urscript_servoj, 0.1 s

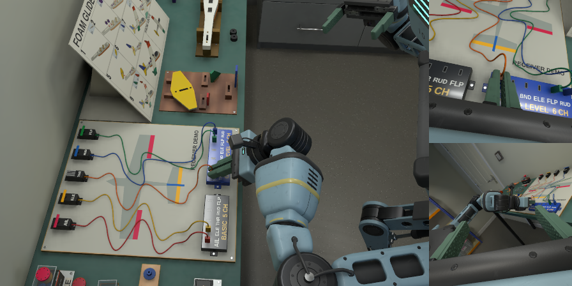R joints 68 50 8 142 -76 60 25, 382 -166 259, 38 92 -9, 84 -38 -39, 110. L joints 124 33 -91 113 -137 92 93, 605 145 36, 72 17 -67, 23 -97 0, 5. Torso joints 314. Camera 456 672 914, 16 -56 -81, -96 -29 1
servoj([1.1803, 0.8735, 0.1375, 2.4752, -1.3300, 1.0470, 0.4436]) # right
rq_move(0) # right
servoj([2.1624, 0.5730, -1.5947, 1.9799, -2.3993, 1.6096, 1.6307]) # left
rq_move(245) # left
set_torso([0.314])

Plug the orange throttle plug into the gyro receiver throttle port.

servoj([2.1619, 0.5728, -1.5946, 1.9802, -2.3947, 1.6103, 1.6300]) # left
rq_move(221) # left
